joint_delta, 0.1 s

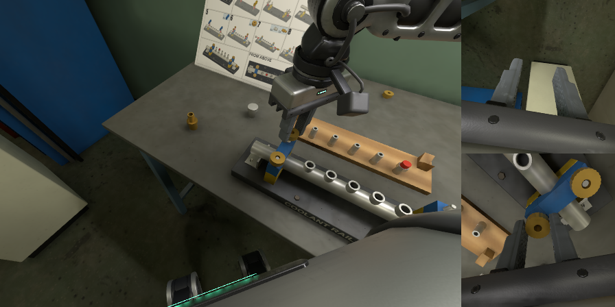R joints 103 63 -94 133 -80 92 -120, 318 -214 115, 0 0 -100, -17 99 0, 27. L joints 110 73 -82 116 -79 110 -101, 362 332 216, 8 6 -99, -56 83 0, 37. Torso joints 325. Base. Head -17 54. Camera 110 -22 389, 57 -18 -80, -30 -95 0

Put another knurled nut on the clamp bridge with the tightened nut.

R493501496502491495501473 B500500500 E500500
